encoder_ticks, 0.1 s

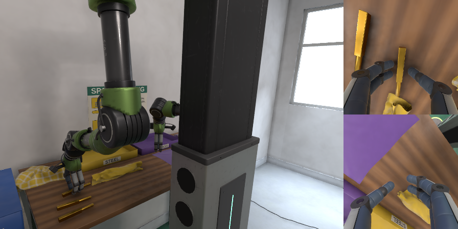R joints -23 -21 110 -37 -73 -111, 359 -170 953, 0 0 -100, -77 64 0, 25, tips 0 -21 145, 12 20 146, -12 20 147. L joints 2 -16 91 -10 -35 -164, 399 241 859, 0 0 -100, 98 19 0, 28, tips 0 23 145, 12 -22 147, -12 -22 146. Torso joints 839. Base. Camera -428 457 1344, 73 -66 -21, -66 -75 4
1783,1810,3304,1628,1221,790,25,0,-21,145,12,20,146,-12,20,147,2067,1860,3082,1929,1647,182,28,0,23,145,12,-22,147,-12,-22,146,839,0,0,2048

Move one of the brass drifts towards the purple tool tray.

1783,1810,3304,1628,1221,790,25,0,-21,145,12,20,146,-12,20,147,2067,1860,3080,1929,1649,183,26,0,21,145,12,-19,147,-12,-20,146,839,0,0,2048
